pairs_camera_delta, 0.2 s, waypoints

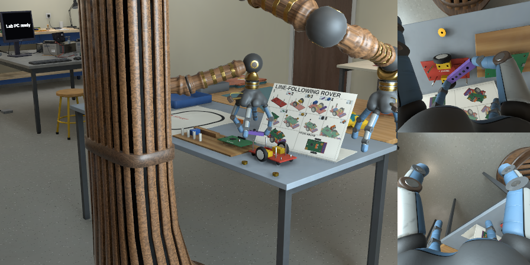R 631 30 1735, 1 96 27, -64 -20 74, 195, tips 0 -110 179, 109 0 179, 0 109 179, -109 0 179. L 220 -12 2146, 0 96 27, -97 -7 23, 85, tips 0 39 177, 146 0 157, 0 -66 182, -144 0 159. Base. Camera 1467, -1 -96 -27

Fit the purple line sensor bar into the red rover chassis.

R: position x=+0 y=+0 z=+0 rotation rx=+0.0 ry=+0.0 rz=-0.1 | L: position x=+30 y=+5 z=-19 rotation rx=+0.4 ry=-8.6 rz=-2.8 grip=-15 thumb thumb_x=+0 thumb_y=-6 thumb_z=-2 index index_x=+0 index_y=+0 index_z=+0 middle middle_x=+0 middle_y=+10 middle_z=-1 ring ring_x=-2 ring_y=+0 ring_z=-1 | base forward=+0 left=+0 turn_left=+0.0
